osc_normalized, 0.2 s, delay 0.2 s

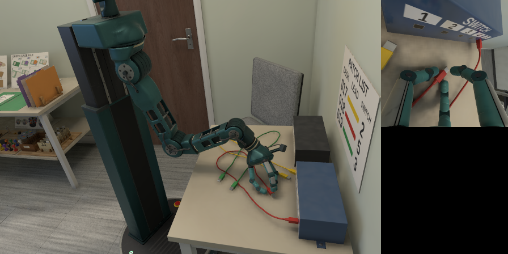R 563 76 22, 56 -44 -71, -25 -90 35, 28, tips 0 -22 152, 20 11 152, -19 11 153. Base. Camera 868 -619 744, -58 64 -50, 79 60 -14

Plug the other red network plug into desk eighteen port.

[0.000, 0.003, -0.008, 0.000, 0.000, 0.000, 0.75, 0.000, 0.030, 0.005, -0.028, -0.014, 0.000, 0.023, -0.011, 0.003, 0.000, 0.000, 0.000]
